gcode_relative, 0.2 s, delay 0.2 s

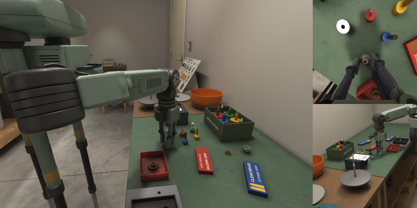R 519 -77 30, 0 0 -100, 71 -70 0, 26. Base. Camera 431 -610 382, 9 93 -35, 99 -10 -2

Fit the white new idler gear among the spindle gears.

G91 G1 X0.2 Y0.1 Z-0.6 A0.0 B0.0 C0.0 S0.3
